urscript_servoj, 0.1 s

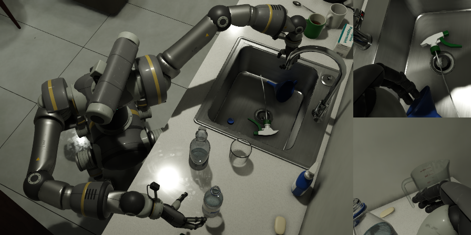R joints 134 20 -90 84 -81 26 -108, 750 163 1080, -23 85 -47, 96 26 0, 81, tips 13 -11 103, 18 89 104, 3 90 105, -10 90 102, -24 88 86. L joints 54 130 -78 61 -18 72 108, 247 747 1002, -45 -5 -89, -89 -6 45, 30, tips 13 -18 104, 20 -61 105, 6 -61 105, -8 -34 55, -18 -33 50. Torso joints 109. Camera 1069 -4 2229, -49 16 -86, 32 95 0
servoj([2.3464, 0.3507, -1.5678, 1.4710, -1.4183, 0.4546, -1.8930]) # right
rq_move(0) # right
set_thumb([0.013, -0.011, 0.103]) # right
set_index([0.018, 0.089, 0.104]) # right
set_middle([0.003, 0.090, 0.105]) # right
set_ring([-0.010, 0.090, 0.102]) # right
set_little([-0.024, 0.088, 0.086]) # right
servoj([0.9502, 2.2662, -1.3671, 1.0610, -0.3216, 1.2589, 1.8924]) # left
rq_move(160) # left
set_thumb([0.013, -0.018, 0.104]) # left
set_index([0.020, -0.061, 0.105]) # left
set_middle([0.006, -0.061, 0.105]) # left
set_ring([-0.008, -0.034, 0.055]) # left
set_little([-0.018, -0.033, 0.050]) # left
set_torso([0.109])

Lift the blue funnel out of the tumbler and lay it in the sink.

set_thumb([0.013, -0.010, 0.103]) # right
set_index([0.018, 0.088, 0.104]) # right
set_little([-0.024, 0.087, 0.086]) # right
servoj([0.9294, 2.3077, -1.3387, 1.0164, -0.3079, 1.3466, 1.8885]) # left
set_middle([0.006, -0.060, 0.105]) # left
set_ring([-0.008, -0.034, 0.056]) # left
